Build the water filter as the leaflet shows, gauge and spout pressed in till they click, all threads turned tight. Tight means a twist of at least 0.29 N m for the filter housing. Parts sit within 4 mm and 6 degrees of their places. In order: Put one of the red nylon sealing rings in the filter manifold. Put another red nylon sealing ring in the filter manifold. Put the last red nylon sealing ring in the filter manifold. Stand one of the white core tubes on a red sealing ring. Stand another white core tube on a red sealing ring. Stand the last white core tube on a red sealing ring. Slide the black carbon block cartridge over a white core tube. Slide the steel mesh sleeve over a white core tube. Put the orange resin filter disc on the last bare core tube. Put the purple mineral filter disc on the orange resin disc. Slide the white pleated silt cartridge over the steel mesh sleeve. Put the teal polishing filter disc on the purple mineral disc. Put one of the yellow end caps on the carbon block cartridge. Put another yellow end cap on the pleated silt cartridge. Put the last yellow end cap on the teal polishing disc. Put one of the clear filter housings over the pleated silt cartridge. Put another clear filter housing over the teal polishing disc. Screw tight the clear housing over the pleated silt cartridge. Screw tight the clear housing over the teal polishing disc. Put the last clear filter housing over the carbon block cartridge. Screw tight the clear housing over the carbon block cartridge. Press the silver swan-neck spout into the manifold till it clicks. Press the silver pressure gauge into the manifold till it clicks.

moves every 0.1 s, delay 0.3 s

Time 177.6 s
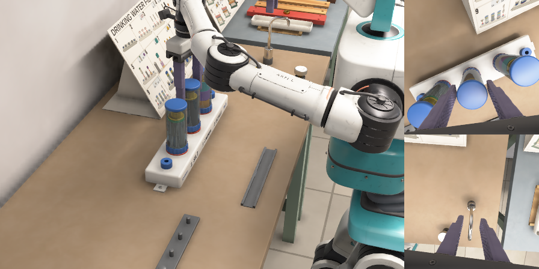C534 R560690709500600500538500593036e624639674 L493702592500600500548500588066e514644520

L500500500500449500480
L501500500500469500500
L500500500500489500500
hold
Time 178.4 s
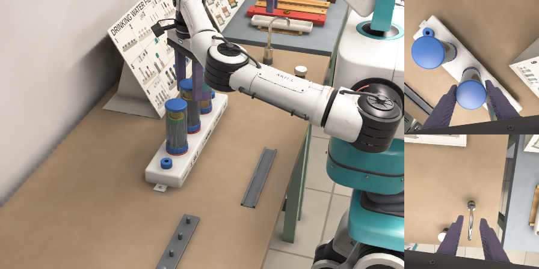C534 R560690709500600500538500593036e624639674 L494702591500600500441500581056e514644520

L499500501500544500500
L500500501500553500500
L500500501501556500500
L500500501501556500500
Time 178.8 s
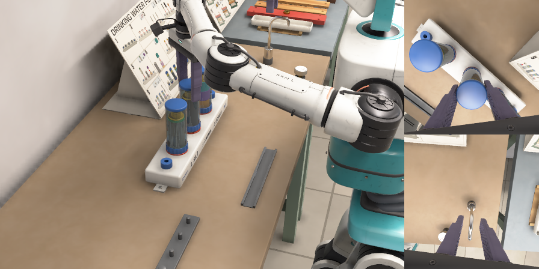C534 R560690709500600500538500593036e624639674 L493702591500600500454500589056e514644520

L500500501501555500500
L500500501501555500500
L500500500501555500500
L499500500501555500500
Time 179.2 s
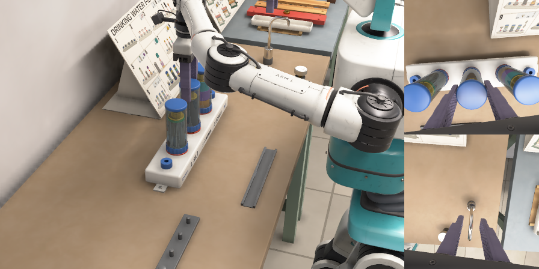C534 R560690709500600500538500593036e624639674 L493702591500600499534500594056e514644520

L499500500500555499500
L499500500500555499500
L499500500500555499500
L499500500500555499500
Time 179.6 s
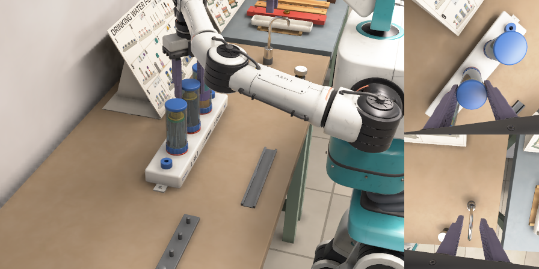C534 R560690709500600500538500593036e624639674 L494703592500600500593501537056e514645520

L499500500500555499500
L499500500500555499500
L498500500500554499500
L498500500500554499500
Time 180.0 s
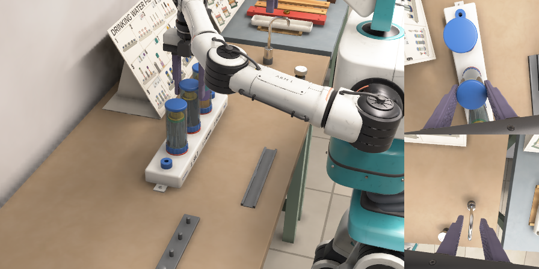C534 R560690709500600500538500593036e624639674 L494703592499600500590501456056e514645520

L498500500500555499500
L498500500499555499500
L498500500499555500500
L498500501499555500500
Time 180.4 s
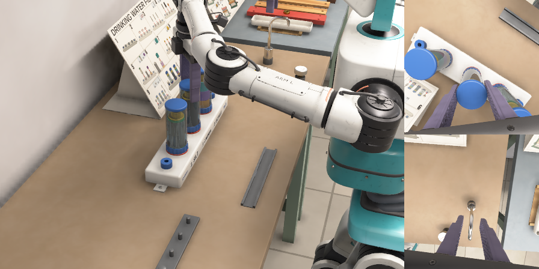C534 R560690709500600500538500593036e624639674 L494703591499600500528501404056e513646519

L498500501499551500500
L498500501499531500500
L498500501499511500500
hold
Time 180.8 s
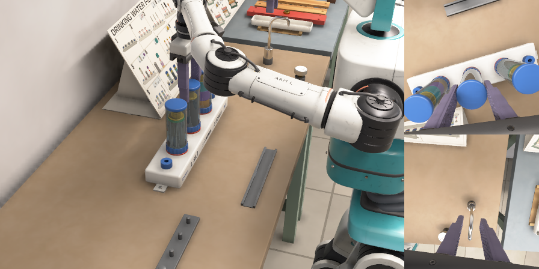C534 R560690709500600500538500593036e624639674 L494703591500600501447500415056e513646519

hold
L498500501500499500510
hold
hold
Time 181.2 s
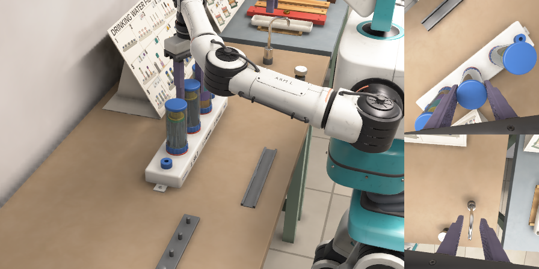C534 R560690709500600500538500593036e624639674 L494703591500600500425500434056e513646519

hold
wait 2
L500499500500496500500
L500499500500477500500
L500500500499456500500
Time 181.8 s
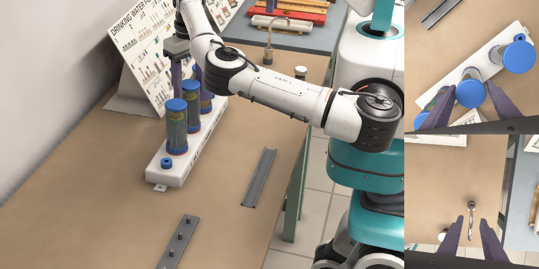C534 R560690709500600500538500593036e624639674 L493703592500600500425500434066e513646520

L500500500499447500500
L500500500500445500500
L500500500500445500500
L500500500500445500500
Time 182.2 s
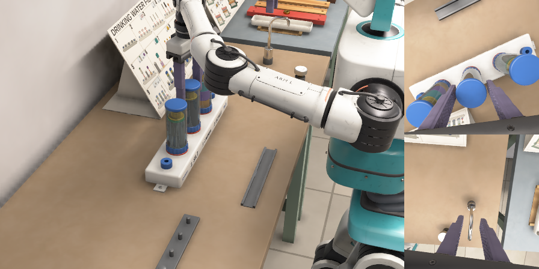C534 R560690709500600500538500593036e624639674 L493703591500600500452500412066e514646520

L500500500500445500500
L500500500500445500500
L500500500500445500500
L500500500500445500500
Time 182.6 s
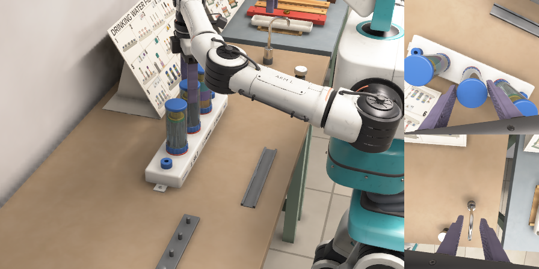C534 R560690709500600500538500593036e624639674 L493703592500600500533500406066e514645520

L500500500500445500500
L500500500500445500500
L500500500500445500500
L500501500500445500500
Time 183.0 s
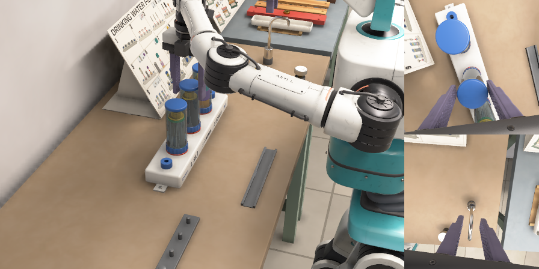C534 R560690709500600500538500593036e624639674 L493703592500600500592500462066e514645520

L500500500500446500500
L500500500500446500500
L500500500500445500500
L500500500499445500500
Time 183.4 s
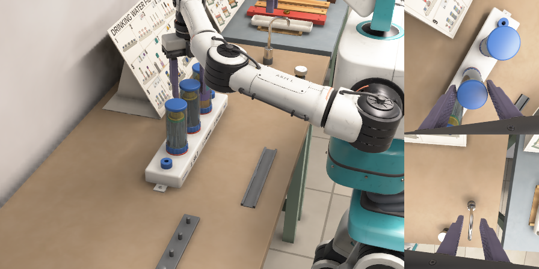C534 R560690709500600500538500593036e624639674 L493703592500600500590500543066e514645520

L500500500499445500500
L500500500500445500500
L500500500500445501500
L500500500500449500480
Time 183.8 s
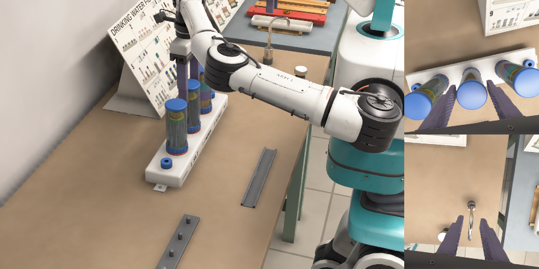C534 R560690709500600500538500593036e624639674 L493703591500600500528500596066e514644520

L500500500500469500500
L500500500500489500500
hold
hold
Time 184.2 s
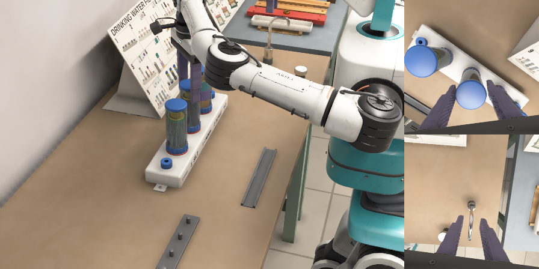C534 R560690709500600500538500593036e624639674 L493703592500600500450500586066e514643520

hold
L500500501500504500500
L500500501500524500500
L500500501500545500500
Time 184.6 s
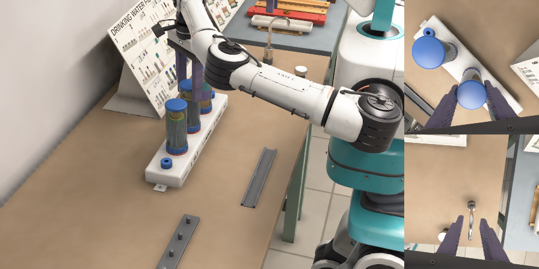C534 R560690709500600500538500593036e624639674 L493703591500600500441500581056e514643520

L500500501500554500500
L500500501500555500500
L500500501500555500500
L500500501500555500500
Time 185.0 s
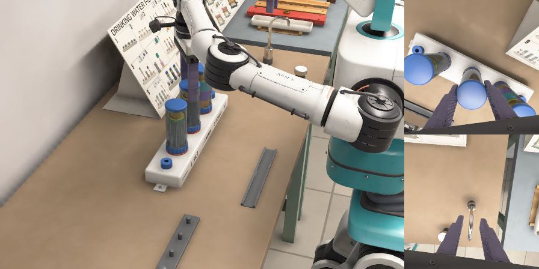C534 R560690709500600500538500593036e624639674 L493703591500600500482500598056e514643520

L500500500500555499500
L500500500500555499500
L500500500500555499500
L500500500500555499500
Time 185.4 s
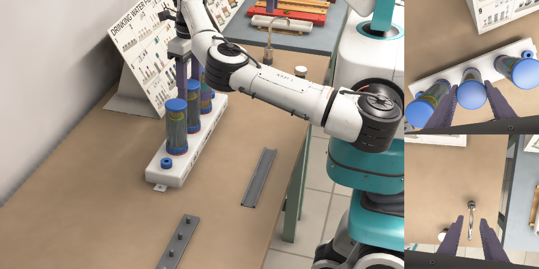C534 R560690709500600500538500593036e624639674 L493703592500600500561500579056e514644520

L499500500500555499500
L499500500500555499500
L499500500500555499500
L499500499500555499500
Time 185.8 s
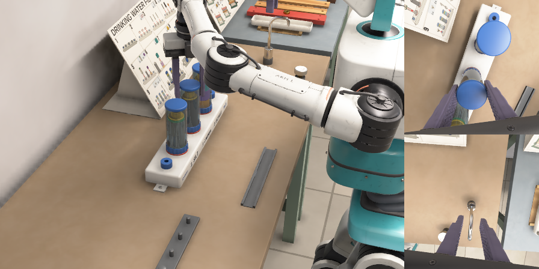C534 R560690709500600500538500593036e624639674 L494703592500600500600500507056e514645520

L498500500500554500500
L498500500500554500500
L498500500500555500500
L498500500500555500500
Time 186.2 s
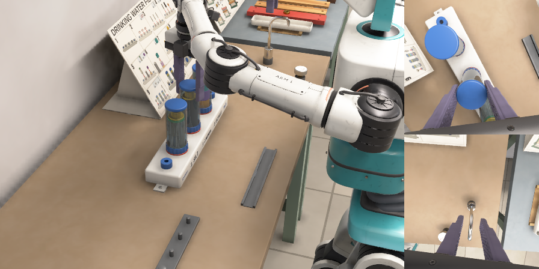C534 R560690709500600500538500593036e624639674 L494703592500600500572500430056e513645519

L498500500500555500500
L498500500500555500500
L498500501500554500500
L498500501500551500500
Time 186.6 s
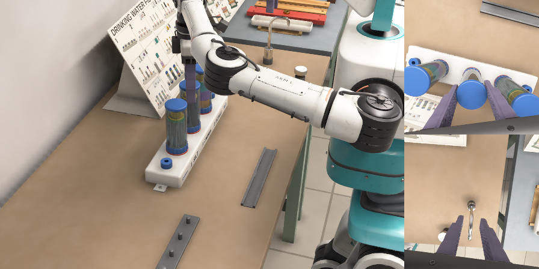C534 R560690709500600500538500593036e624639674 L494703591500600500496500400056e513646519

L498500501500532500500
hold
L498500501500503500500
hold
